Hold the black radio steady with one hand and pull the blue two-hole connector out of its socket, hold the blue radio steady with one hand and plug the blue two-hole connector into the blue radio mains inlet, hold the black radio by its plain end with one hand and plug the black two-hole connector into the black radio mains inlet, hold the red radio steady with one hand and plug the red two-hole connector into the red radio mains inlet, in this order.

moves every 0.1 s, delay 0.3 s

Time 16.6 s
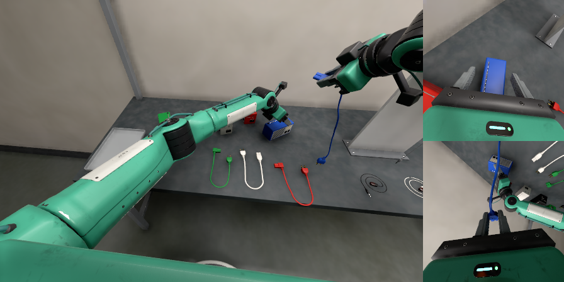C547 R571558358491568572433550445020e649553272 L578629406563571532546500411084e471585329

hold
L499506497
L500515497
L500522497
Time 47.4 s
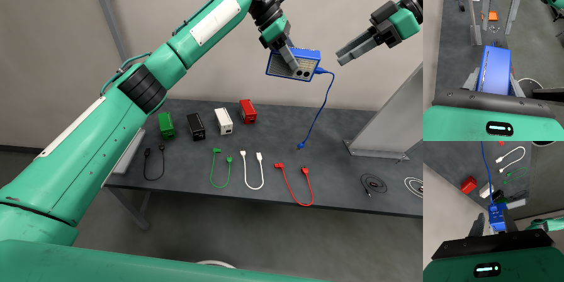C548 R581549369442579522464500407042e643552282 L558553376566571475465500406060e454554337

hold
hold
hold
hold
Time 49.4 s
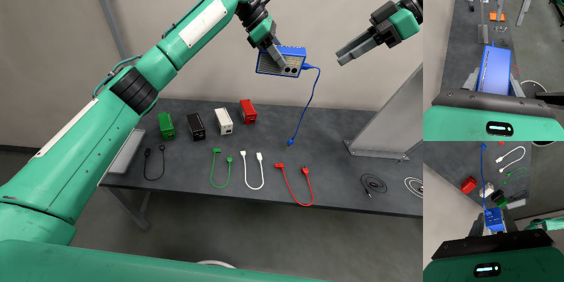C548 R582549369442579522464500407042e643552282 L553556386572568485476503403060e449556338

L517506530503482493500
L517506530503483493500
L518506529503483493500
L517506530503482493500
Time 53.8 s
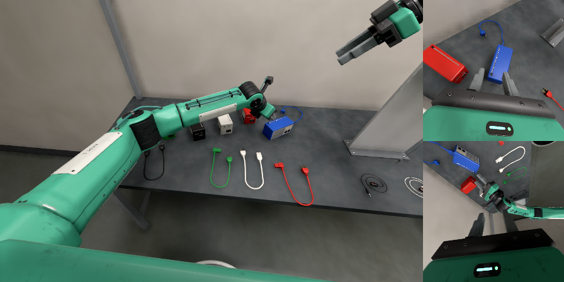C547 R581548369442579522464500407042e643552282 L554621399555572542562499421042e437585335

L443503488498488501500
L443503487498488501500
L443502487498488501500
L443502487498488501500e459501486
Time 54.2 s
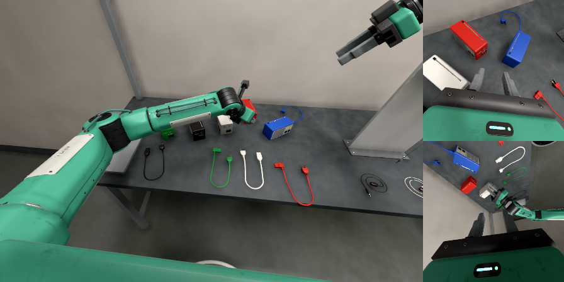C547 R582548369442579522464500407042e643552282 L530622394546574549574498433042e415586333

L443503488498488502500e459498485
L444503488498488502500e460499483
L443503487498488501500e462500481
L443503487498488501500e461498479
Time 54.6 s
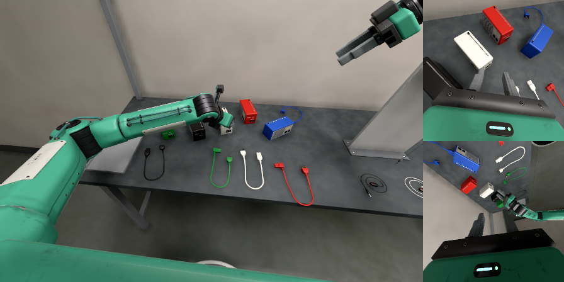C547 R582548369442579522464500407042e643552282 L506623389536576555585498447042e397587327

L443502487498488501500
L443502487498488501500
L443503487497488502500
L444503487498488502500
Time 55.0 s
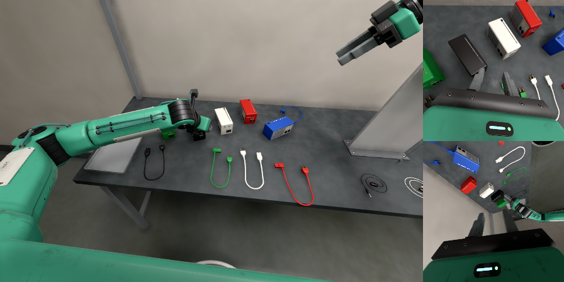C547 R582548369442579522464500407042e643552282 L483624383525577558593498463042e380586317

L445504487498488501500e468491472
L444507487499488501500e468490470
L445512487499488501500e471492469
L448517488500488501500e476496470
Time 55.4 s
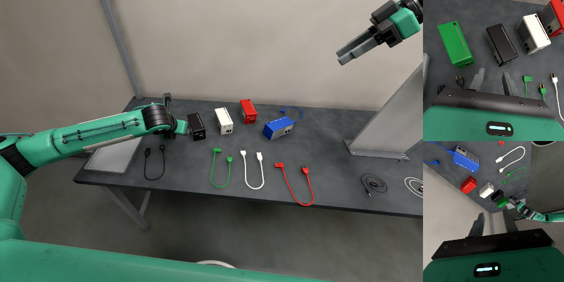C547 R582548369442579522464500407042e643552282 L459625378513579560598499480042e365584305

L452520489501488501500e480497472
L457524489501488500500e484499475
L467520492501491500500
L479513495501495501500
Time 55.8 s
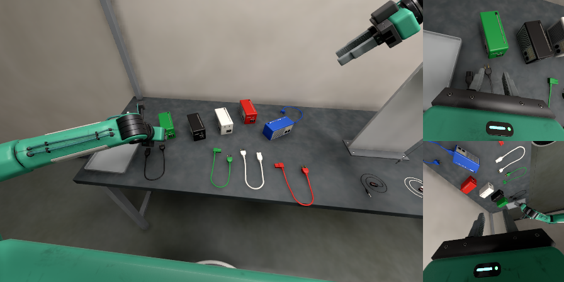C547 R582548369442579522464500407042e643552283 L436631372501580560600500498042e354581291

L489507497500497501500
L496503498
hold
L500499499
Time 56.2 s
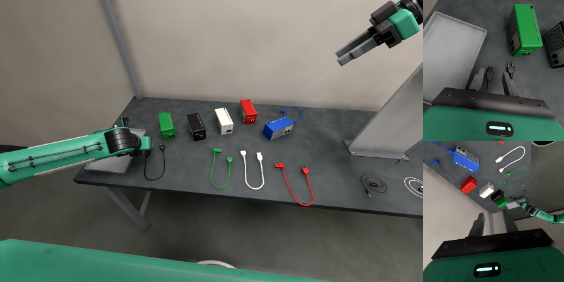C547 R582548369442579522464500407042e644552283 L424639370494579561600500509042e350581286

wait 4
L502500500
hold
hold
hold
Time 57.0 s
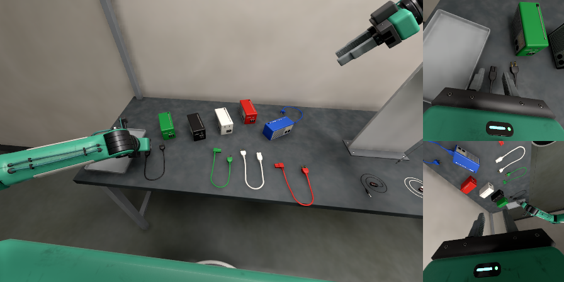C547 R582548369442579522464500407042e643552283 L423640369493579561599500510042e350581285

L500508499501500499500
L501517500
L501521501
L500519501
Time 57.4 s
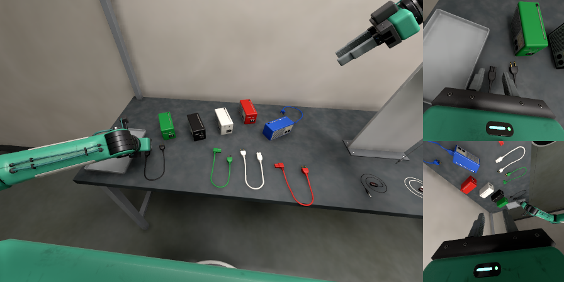C547 R582548369442579522464500407042e643552283 L424640370494579561599500510042e350581286

L500514500
L500509499
L500504499
L500501499500501500500
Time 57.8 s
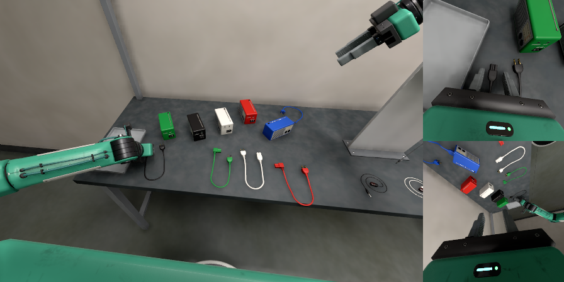C547 R582548369442579522464500407042e643552283 L424649370494579561599499510042e352585286

hold
L500501499500500500460
L500501499500500500460
L501501499500500499461
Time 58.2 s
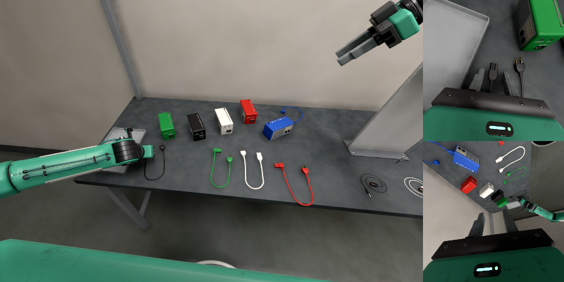C547 R582548369442579522464500407042e643552283 L424650370494578562600500509042e352586286

hold
hold
L500501499
hold
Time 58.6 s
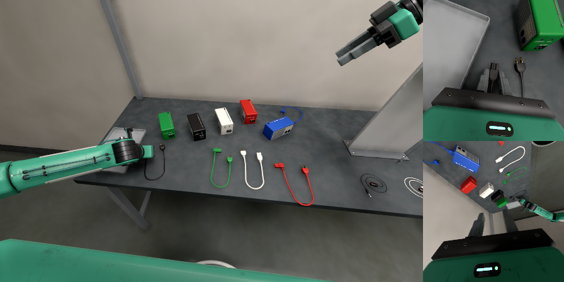C547 R582548369442579522464500407042e643552283 L424650370494578562599500510021e352586286

hold
R493504502502497498540
R486509505505494496540
R479514508507491494540e493502510
R475517510508488493521e490501514 L500501499
R472519512509487493500
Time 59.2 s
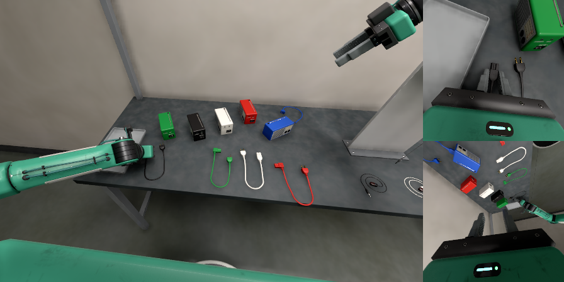C547 R579550371444580522468504405063e642553284 L424650370494578562600499510021e352586286

R471521512510487493500
R471521512511487492500
R471520512510487492500
R471520513510487492500
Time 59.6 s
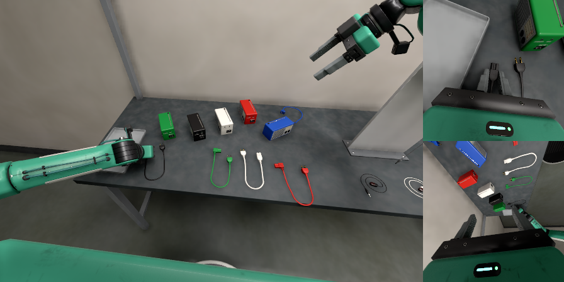C547 R568559375448582523488519403084e638554290 L424651370494578562600499510021e352586286

R472520513510487492500
R471521512510487492500
R471520512510487492500e484505515
R471520512510487492500e483503516
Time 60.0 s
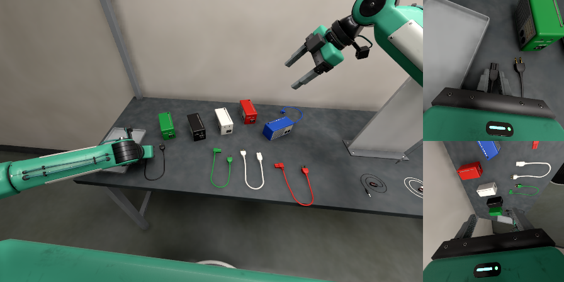C547 R555568381453585525510534406084e631557298 L424651370494578562600499510021e352586286

R472520513510487493500e482505515 Le501500503
R472520513510487493500
R472519513511487492500
R471521512511487492500 L500501499
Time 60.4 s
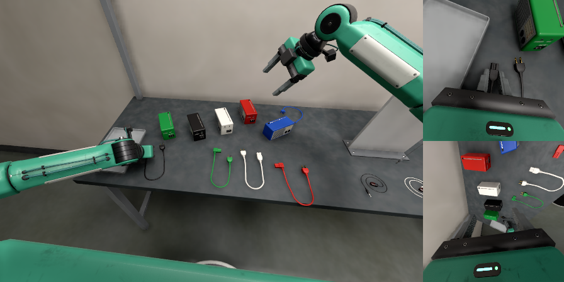C547 R543577387457586529532544416084e624558304 L424649370494578562600499510021e352585286

R471520513510487492500
R472520512509486492500
R471520512508486491500
R472520512507487491500
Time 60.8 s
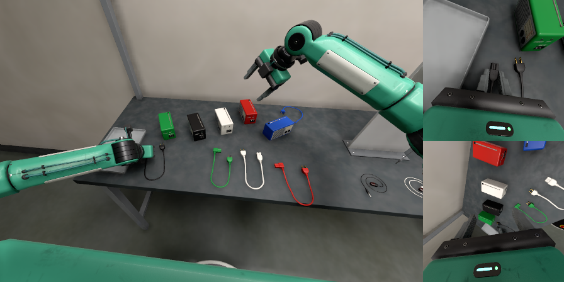C547 R530586393461586534553551432084e616562311 L424650370494578562600499510021e352585286

R472520512507486490500e473501514
R472521512507486490500e470500515
R472520512507486490500
R472520512506486490500
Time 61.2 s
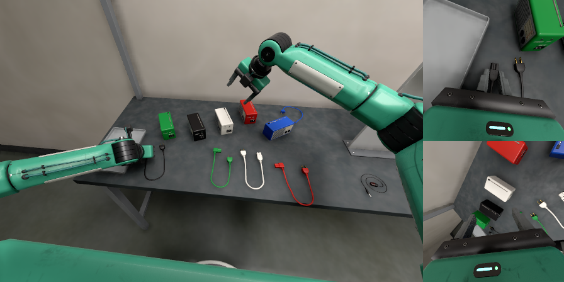C547 R519594397465587535570549448084e607564315 L424650370495578562600499510021e352585286

R473519512506487490500
R472520512507487490500
R472520512507486490500
R473520512506486490500
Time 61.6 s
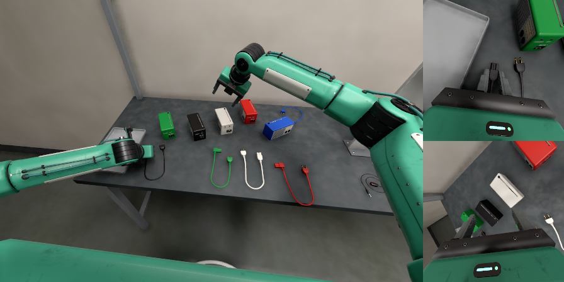C547 R506605404471588537587540472084e591564322 L424650370495578562600499510021e352585286

R472520512506486490500
R472520512507486491500
R472519512507486491500
R473519512507487490500
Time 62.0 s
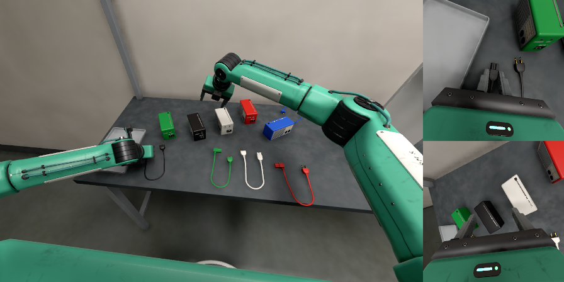C547 R493614409477589539596527495084e576566326 L424650370495578562600499510021e352585286

R472519512507487490500e455503501
R473518512506487491500
R476516511506488491500
R482513508505491493500
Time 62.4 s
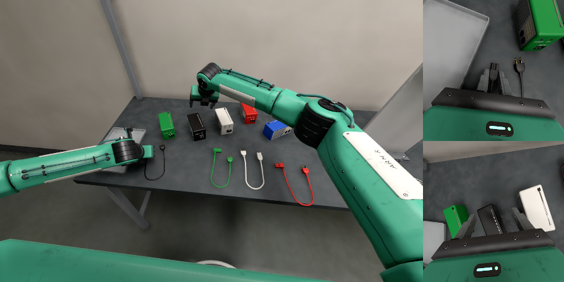C547 R481623415481588543598513517084e559568326 L424650370495578562600499510021e352585286

R487509505504493495500
R495503502
R499500500
hold
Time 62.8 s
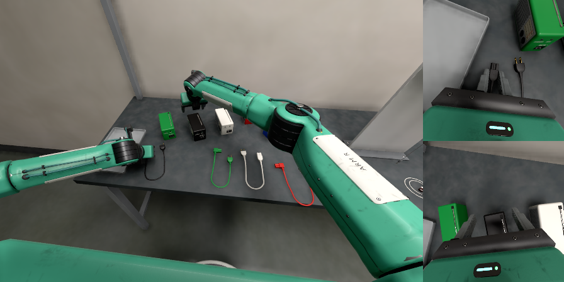C547 R473629419483587546595502531084e546570325 L424650370495578562600499510021e352585286

hold
hold
hold
R503499499
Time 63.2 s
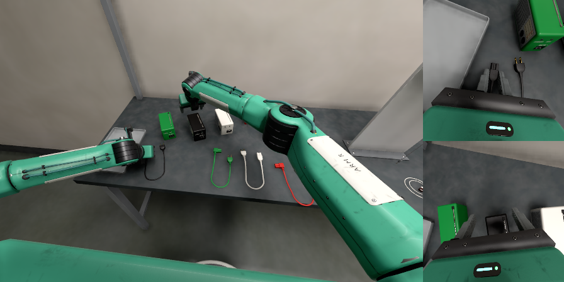C547 R471630419483587547594500533084e543571325 L424650370495578562600499510021e352585286

hold
R503499498
hold
hold
hold
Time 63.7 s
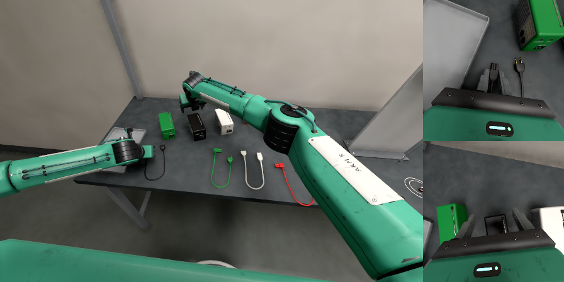C547 R472630419483587547595500533084e544571325 L424650370495578562600499510021e352585286

R502508495500499500500
R503518492
R503528493500499500500
R502531495
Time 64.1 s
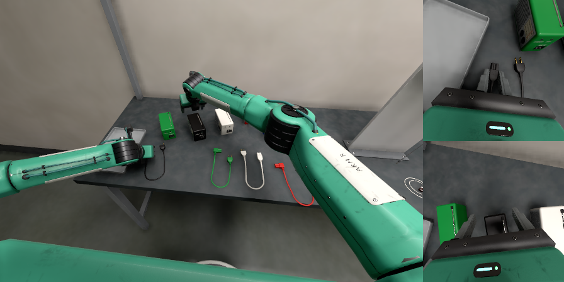C547 R472631419483587547594500533084e545572325 L424650370495578562600499510021e352585286

R501528497
R502520498
R502510499
hold
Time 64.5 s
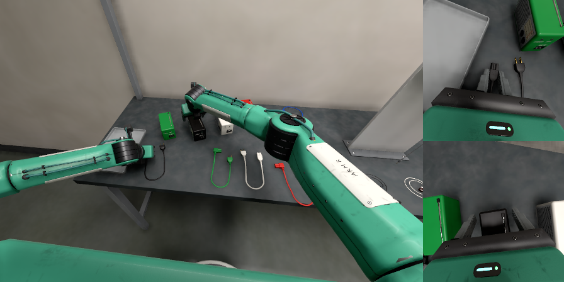C547 R473644417483587547594500534084e544579323 L424650370495578562600499510021e352585286

R500499498
R500499498500500500460
R501499498500500500460
R501499498500500500460
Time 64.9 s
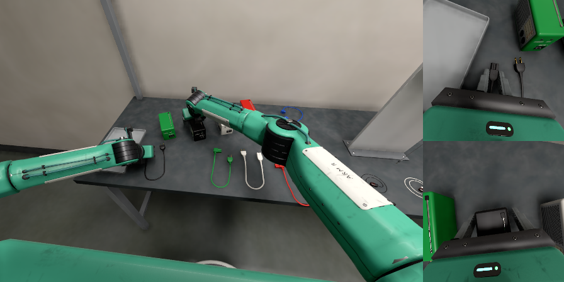C547 R473647417483587547594500534084e544580323 L424650370495578562600499510021e352585286

R501499499500500500460
R501499499500500500490
R501499499500500500490
R501499499500500500490
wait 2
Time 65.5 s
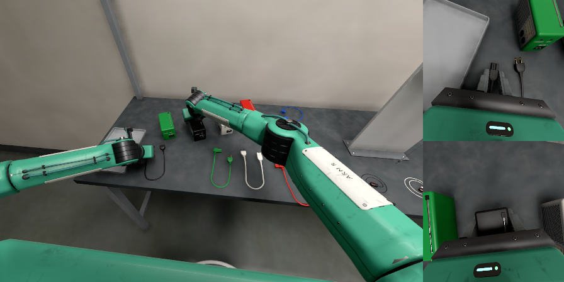C547 R473647417483587547594500534060e544580323 L424650370495578562600499510021e352585286

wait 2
R501486499 L500488499
R501471498e505483505 L500474499
R501456498 L501458499
R502447497501500500500 L502449499500500501500
R502443497501501500500 L502446500
R504444499503503500500 L503447501
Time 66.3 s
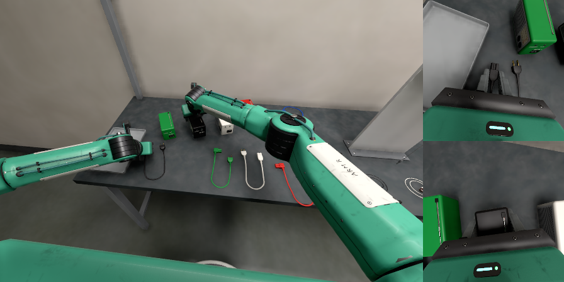C548 R473637417483587547594500534060e547574324 L424641370495579562600499510021e351581285

R505445500504505501500e506471504 L504447501
R506444500506506501500e508470502 L504446501e500482508
R507444500506507501500e506472501 L504447501e501482509
R507444500507507501500e504473500 L504446501e503485510
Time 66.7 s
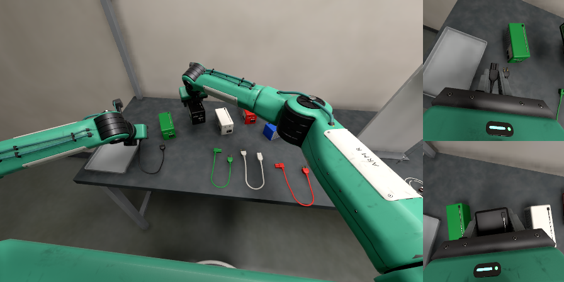C548 R474613417485584552595499530060e553562326 L425618370494579561600499510021e350575287

R508446500507507500500e502473499 L504448501
R508445499507507501500e501473499 L505447501
R508444500507507501500e500473497 L507446501501500501500
R508445500506507501500e497475496 L511448501502501501500
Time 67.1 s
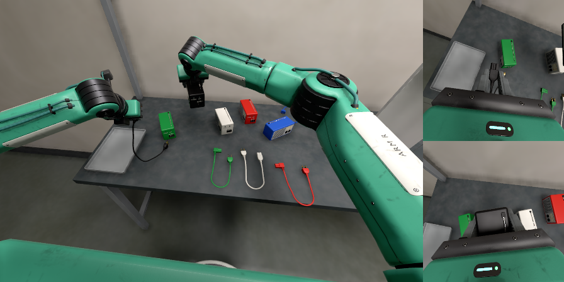C548 R477590418489578561598498520060e557549327 L427596371495579561600499510021e351568290

R508445499506507501500e494473496 L519452501504502500500
R507444499507507501500 L528456501506502500500
R507444499507507501500 L539464501509503500500
R508444499507508501500 L547472500511505500500
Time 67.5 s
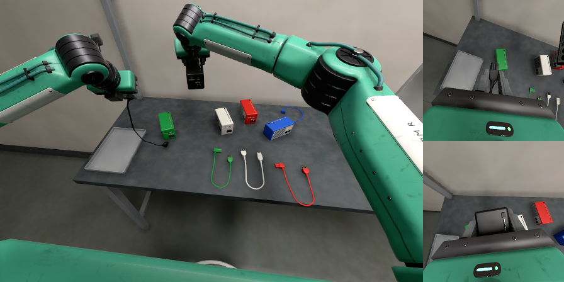C548 R480567418495572570600498509060e557537325 L431574372495577564600499508021e356561298

R508444499507507501500 L551478500512505500500
R507446497507507500500 L552480499512505500500
R507455489507507500500 L552481499512505500500e533493529
R504465479506506501500e503480493 L552481499512506500500
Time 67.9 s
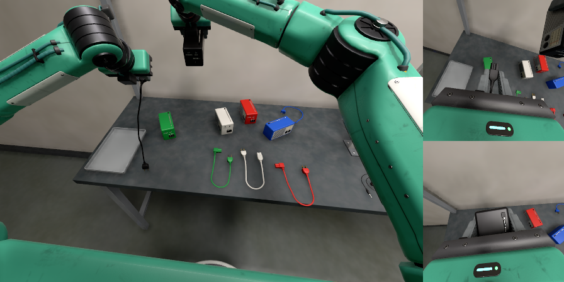C548 R482543419502564577600499498060e555526322 L450561373499567574600499502021e367559311

R503483476 L550481499511506500500
R501497479501501500500 L545483499510505499500
R500503487 L534487499508504499500
R500501494 L522492499506502500500
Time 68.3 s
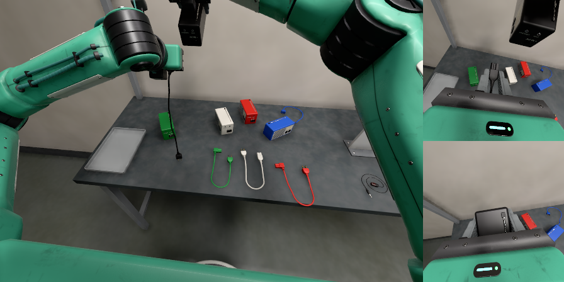C548 R484530414508558581600500491060e555519319 L469554374504555583600499495021e378556321

R499499496 L512495498503501500500
hold
R501498497 L502498498
hold
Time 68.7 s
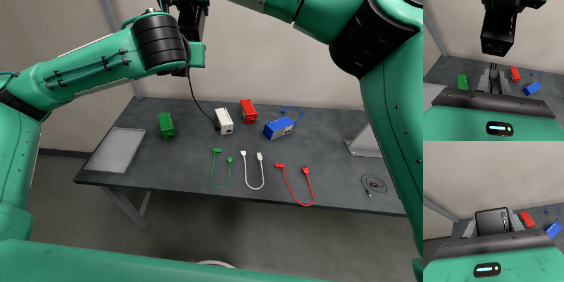C548 R483531409508557582600500490060e558518319 L482550374508546588600500491021e390554328

hold
hold
L501499498501500500500
hold
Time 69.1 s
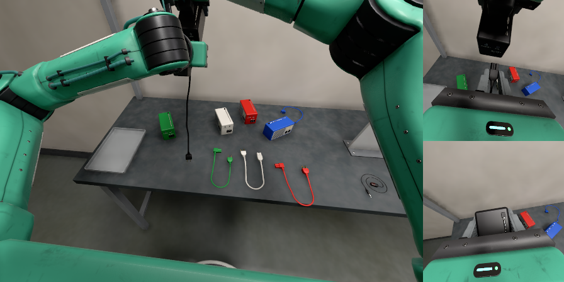C548 R483531409508557582600500490060e558518319 L482549374509546588600500490021e390554328

hold
R501498497
hold
hold
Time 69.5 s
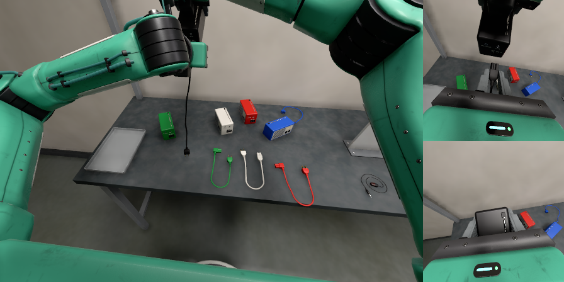C548 R483531409508557582600500490060e558518319 L482550374509545589600500490021e390555328

hold
hold
hold
hold
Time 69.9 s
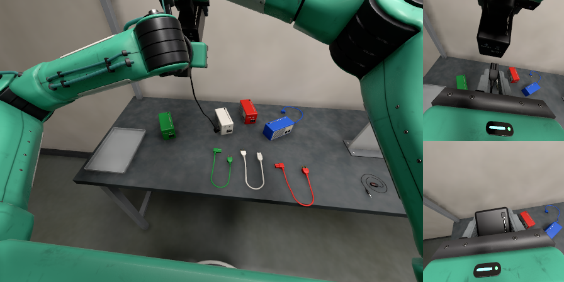C548 R483531409508557582600500490060e558518319 L482550374509545589600500490021e390555328

hold
hold
hold
hold
